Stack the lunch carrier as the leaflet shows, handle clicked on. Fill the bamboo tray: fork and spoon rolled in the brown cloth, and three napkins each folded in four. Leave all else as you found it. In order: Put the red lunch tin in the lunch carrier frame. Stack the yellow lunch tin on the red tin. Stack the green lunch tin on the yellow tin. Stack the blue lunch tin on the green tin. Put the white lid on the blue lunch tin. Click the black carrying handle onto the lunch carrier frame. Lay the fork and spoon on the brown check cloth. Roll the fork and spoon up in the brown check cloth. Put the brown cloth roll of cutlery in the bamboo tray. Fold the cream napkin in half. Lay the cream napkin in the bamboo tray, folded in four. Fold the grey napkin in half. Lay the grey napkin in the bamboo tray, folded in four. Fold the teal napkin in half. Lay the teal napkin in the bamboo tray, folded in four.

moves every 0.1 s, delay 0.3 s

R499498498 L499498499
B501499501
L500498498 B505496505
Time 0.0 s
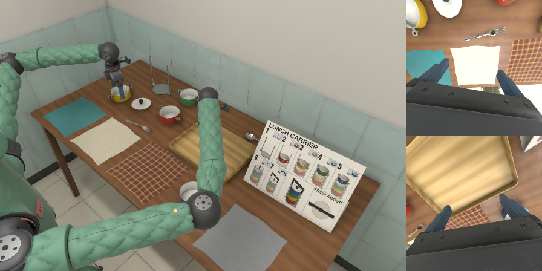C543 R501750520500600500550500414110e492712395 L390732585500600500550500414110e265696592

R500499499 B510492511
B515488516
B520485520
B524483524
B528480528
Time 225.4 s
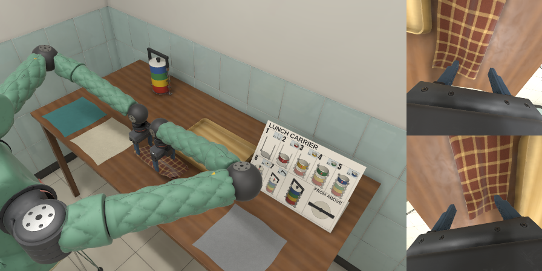C543 R451775502500600500567500574088e521686402 L424775527499600500434500425068e316680578

R500504499500501500500 L500504499
R500504499 L500504499
R500504500 L500504499500501500500
R500504500 L500504499
R500504500 L500505499
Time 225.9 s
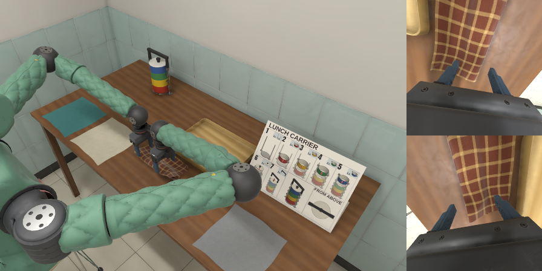C543 R451778502500600500568500574088e521688402 L424778527500600500433500426068e317682578

R500505500500501500500 L500505499
R500504500 L499504499500501500500
R499504499 L499504500
R499504499 L500504500
R500505499 L500504499
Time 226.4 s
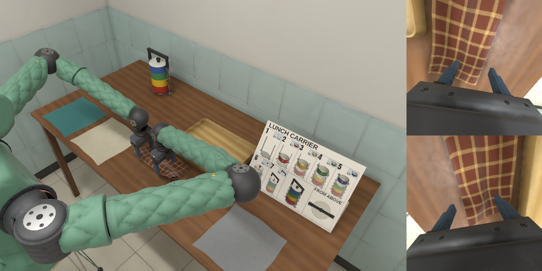C543 R451781502500600500568500573088e520690403 L424782527500600500432500427068e317684578

R500504500 L500504499
R499504500 L500505499
R499504499 L500505499
R499504499 L499504499
R500504499 L499504499
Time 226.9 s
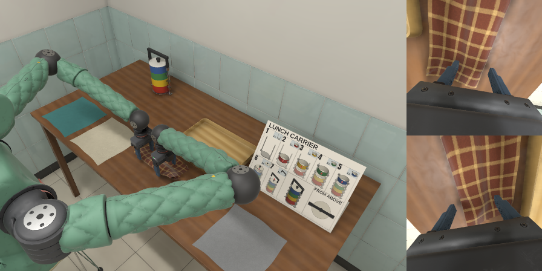C543 R451785502500600500568500573088e520692403 L425785527500600500432500427068e318686578

R500504499 L500504499
R499505499e499503504 L500504499
R499505499 L500504499
R500503499 L500503499
L500501499
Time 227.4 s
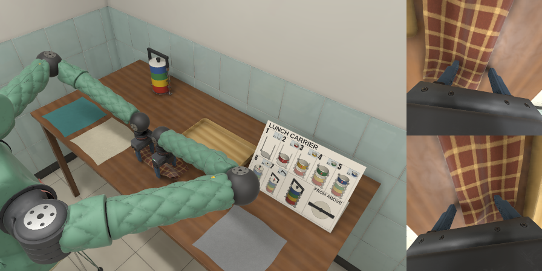C543 R451788502500600500568500573088e520693404 L425788527500600500432500427068e318688578

R499500499
hold
hold
R500498500500501500496 L499498500500500500496
hold
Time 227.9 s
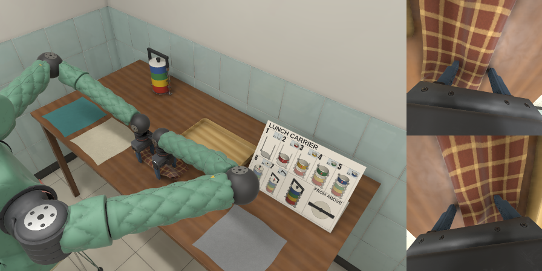C543 R451789502500600500568500573088e520694404 L425789527500600500432500427068e318689578

R499499499500500500500 L500499499500500500496
R499499499500499500496 L500499499500500500496
hold
hold
R500499499500500500496 L499499499500500500496
